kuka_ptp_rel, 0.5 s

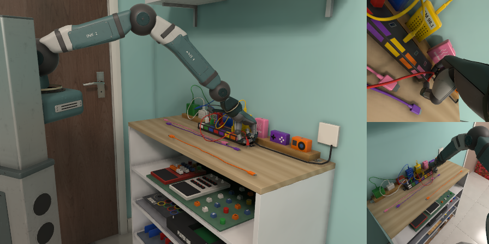R joints 55 64 74 3 -22, 465 -580 11, -15 -19 -97, 79 -61 0, 2, tips 17 34 106, 18 58 108, 6 44 65. Torso joints 712. Base. Camera -671 -816 376, 89 39 -24, 41 -91 1

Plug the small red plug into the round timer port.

PTP_REL {A1 -0.23, A2 -0.01, A3 0.24, A4 -0.23, A5 0.18}
GRIP(0.3)
SET_index({index_x -0.7, index_y 1.4, index_z 1.0})
SET_middle({middle_x 0.0, middle_y -0.1, middle_z 0.9})
